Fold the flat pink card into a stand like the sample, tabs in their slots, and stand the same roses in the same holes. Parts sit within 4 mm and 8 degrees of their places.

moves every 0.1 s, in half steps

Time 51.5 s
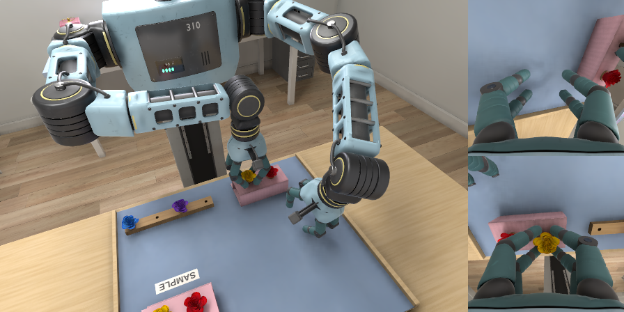C542 R499623369499600500404499473011t519486631i519514631m481514631r481486631e425559355 L530631346478591536452458577047t519531631i519469631m481469631r481531631e549558399

R497510501
R497510501
hold
hold
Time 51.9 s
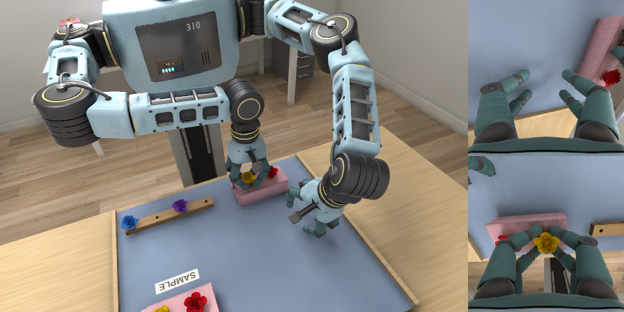C542 R499624368499600500404499473011t519486631i519514631m481514631r481486631e425560355 L530631346478591536452458577047t519531631i519469631m481469631r481531631e549558399

hold
hold
Rt500488500i500511500m500511500r500489500
Rt500487500i500513500m500512500r500487500
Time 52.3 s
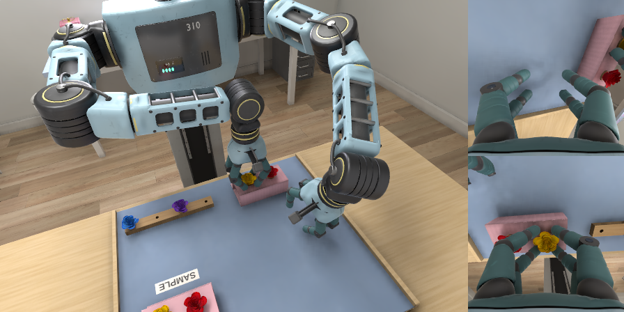C542 R499625368499600500404499473022t519481631i519518632m481519631r481482631e425560355 L530631346478591536452458577047t519531631i519469631m481469631r481531631e549558399

R497498501
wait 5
R497498501
hold
hold
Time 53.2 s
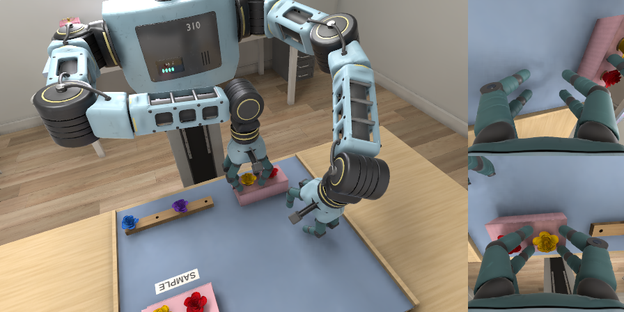C542 R499624368499600500404499473037t519473631i519527631m481526631r481473631e425560355 L530631346478591536452458577047t519531631i519469631m481469631r481531631e549558399

R499496502
R497484501
R496464501
R480440497
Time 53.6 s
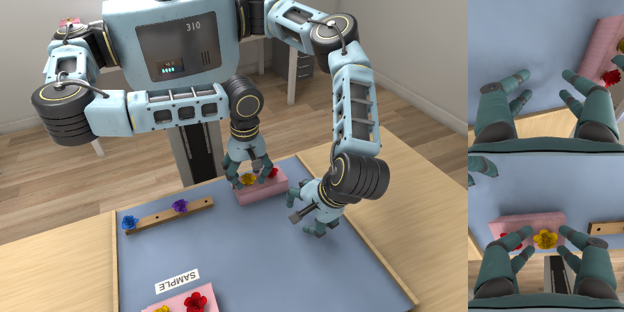C542 R499622368499600500404499473037t519473631i519527631m481526631r481473631e425559355 L530631346478591536452458577047t519531631i519469631m481469631r481531631e549558399

R458414492
R441408487
R428418483
R431440484
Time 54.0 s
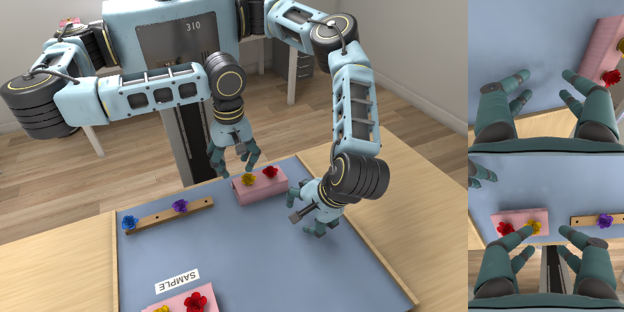C542 R491609366500600500404500473037t519473631i519527631m481526631r481473631e417553353 L530631346478591536452458577047t519531631i519469631m481469631r481531631e549558399

R443462488
R460478492
hold
hold
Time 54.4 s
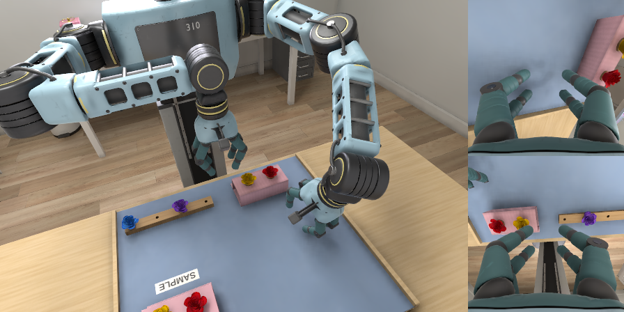C542 R485605365500600500404500473037t519473631i519527631m481526631r481473631e410551352 L530631346478591536452458577047t519531631i519469631m481469631r481531631e549558399

R496498501500500500500
hold
hold
hold
hold
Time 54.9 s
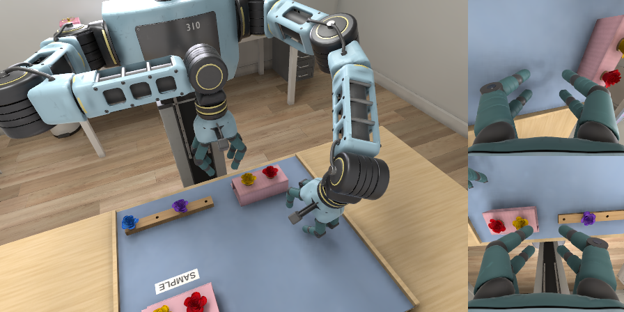C542 R485605365500600500404500473037t519473631i519527631m481526631r481473631e409551352 L530631346478591536452458577047t519531631i519469631m481469631r481531631e549558399

hold
hold
hold
hold
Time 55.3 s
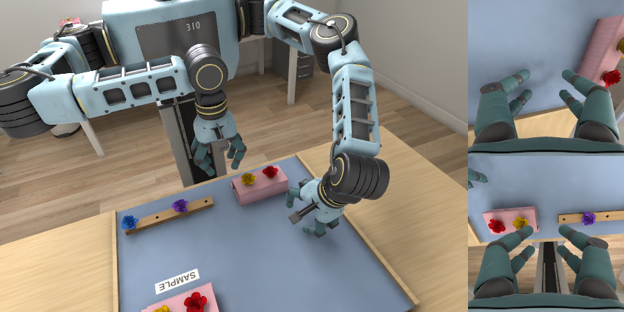C542 R485605365500600500404500473037t519473631i519527631m481526631r481473631e409551352 L530631346478591536452458577047t519531631i519469631m481469631r481531631e549558399

hold
hold
hold
hold
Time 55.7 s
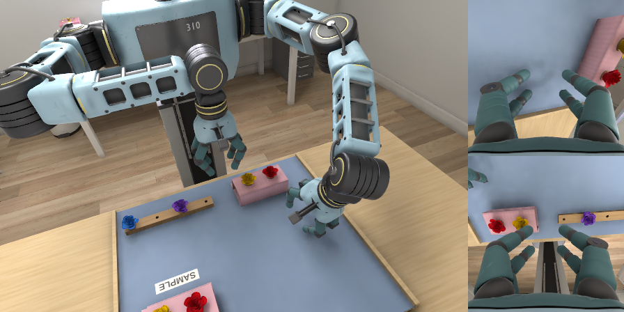C542 R485605365500600500404500473037t519473631i519527631m481526631r481473631e409551352 L530631346478591536452458577047t519531631i519469631m481469631r481531631e549558399

done
